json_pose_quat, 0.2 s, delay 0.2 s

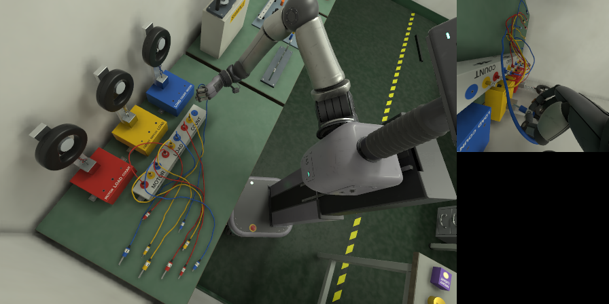R 487 -310 164, 83 -8 -55, 26 93 25, 1, tips 15 29 90, 16 46 92, 5 38 54, -9 35 48. Base. Camera 474 205 891, -15 -36 -92, -99 -2 17
{"arm": {"position": [0.487, -0.310, 0.164], "rotation": [0.473, 0.178, 0.861, 0.049], "gripper": 0.001, "thumb": [0.015, 0.029, 0.090], "index": [0.016, 0.046, 0.092], "middle": [0.005, 0.038, 0.054], "ring": [-0.009, 0.035, 0.048]}, "base": [0.000, 0.000, 0.000]}

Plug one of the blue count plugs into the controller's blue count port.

{"arm": {"position": [0.487, -0.298, 0.164], "rotation": [0.508, 0.064, 0.859, -0.030], "gripper": 0.000, "thumb": [0.015, 0.033, 0.088], "index": [0.017, 0.041, 0.090]}}
